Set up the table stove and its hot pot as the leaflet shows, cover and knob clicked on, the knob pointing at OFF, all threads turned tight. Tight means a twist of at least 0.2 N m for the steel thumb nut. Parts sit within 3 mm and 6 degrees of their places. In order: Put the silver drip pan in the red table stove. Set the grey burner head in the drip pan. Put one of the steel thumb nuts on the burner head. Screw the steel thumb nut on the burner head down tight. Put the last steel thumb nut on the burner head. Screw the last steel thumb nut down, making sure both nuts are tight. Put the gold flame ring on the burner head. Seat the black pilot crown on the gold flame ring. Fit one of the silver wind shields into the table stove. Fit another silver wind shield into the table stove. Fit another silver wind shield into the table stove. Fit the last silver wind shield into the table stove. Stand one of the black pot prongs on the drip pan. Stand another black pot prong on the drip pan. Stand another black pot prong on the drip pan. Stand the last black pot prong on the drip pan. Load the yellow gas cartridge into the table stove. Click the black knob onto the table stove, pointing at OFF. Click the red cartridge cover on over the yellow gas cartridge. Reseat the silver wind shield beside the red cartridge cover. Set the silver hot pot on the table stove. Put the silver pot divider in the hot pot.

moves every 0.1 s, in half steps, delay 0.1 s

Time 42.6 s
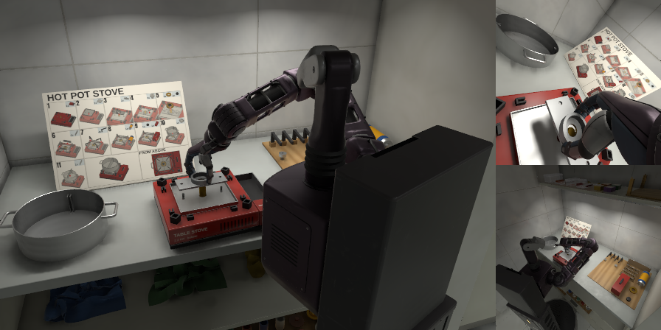C529 R474637478500600500422500563045t513510605i520567606m506568605r491536547l482536543e551577495

R503508507504504499500
R501514506
R500518502
R500518498
R501516496
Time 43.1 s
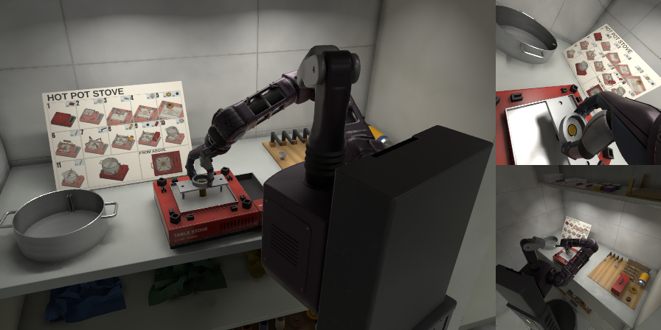C529 R475641480501600501423500564045t513510605i520567606m506568605r491536547l482536543e550579496

hold
R498502498t503519497m500490498
hold
hold
hold
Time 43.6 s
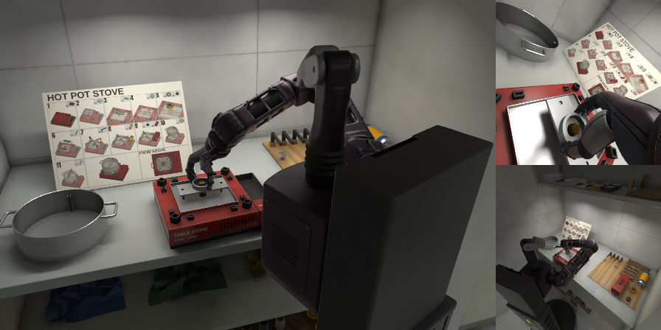C529 R475642479501600502423500564045t514510605i520567606m506568605r491536547l482536543e550580496

hold
Rt500519497
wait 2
R500506498
R500514498500498500500
R500520498
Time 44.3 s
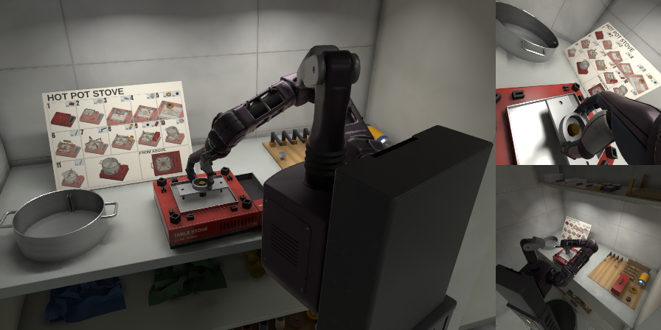C529 R475642479501600502423500564045t514510605i520567606m506568605r491536547l482536543e550580496

R500522498500498500500
R500520498500498500500
R500516498
R500508498500498500500
Re498496498
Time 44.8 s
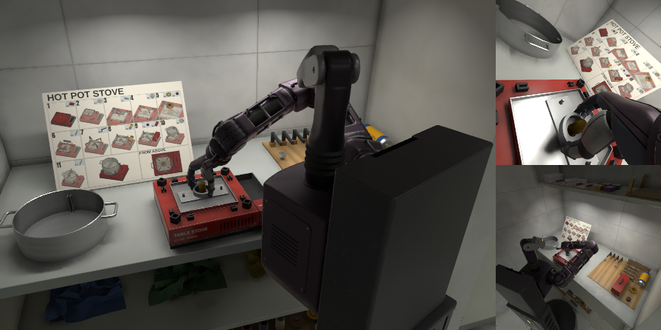C529 R475648480501600501422500563045t514510605i520567605m506568605r491536547l482536543e549584498

hold
hold
hold
Rt499519497
hold
hold
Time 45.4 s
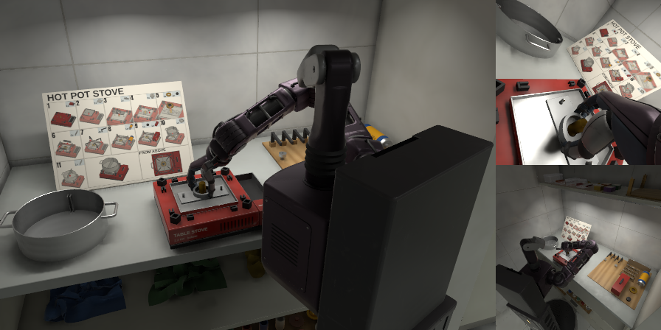C529 R475648480501600501422500562045t513510605i520567605m506568605r491536547l482536543e549583498

R498502498t500510499i500496499m500495499
Rt501500500i500500501m500499500
Rt501498500i500502500m500502500
Rt501496500i500504500m500504500
R500502498t500492500i500510500m500509500r500500501l500500501
Ri500511500m500507500r501497503l501498504
Rt499496500i500510499m500504500r500499505l500499503
Ri500504499r500499503l501498504
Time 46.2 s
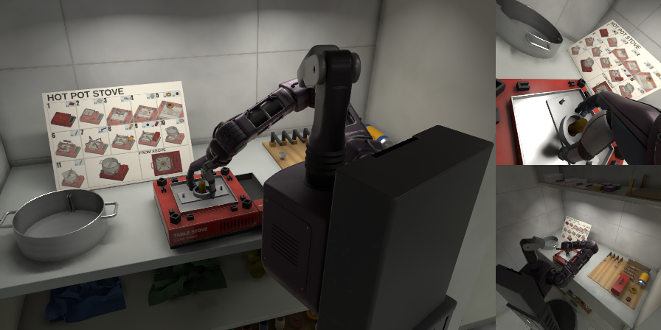C529 R475648480501600501422500562061t513502605i520576606m506576605r491535548l482535544e549583498

Ri500499500r500500502l500500502
Ri500497500r500500502
Rl500500501
Rr500500502l500500501
Rr500500502l500500501
Rl500500501
Rr500500502
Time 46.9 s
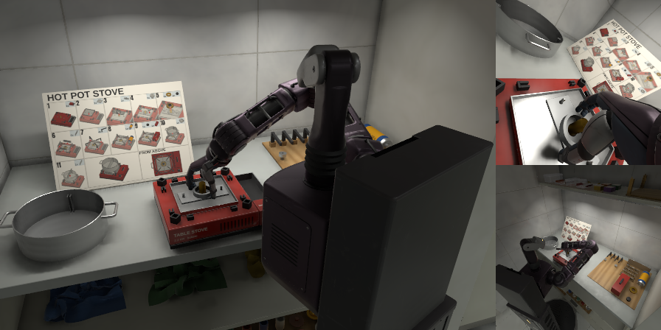C529 R475648480501600501422500562063t513502605i520577605m506577605r492534554l482534549e549583498

R498492498t500511500i500488500m500488500l501499501
R498478498
R509466509500496500500t500510500i500494500m500494500
R526462530502488498500t500499500
R546466557504478499500t500506499i500496500m500495499r500500499
R565474582505470497500t500508499i500494500m499493499r500500497l500500498e616510509
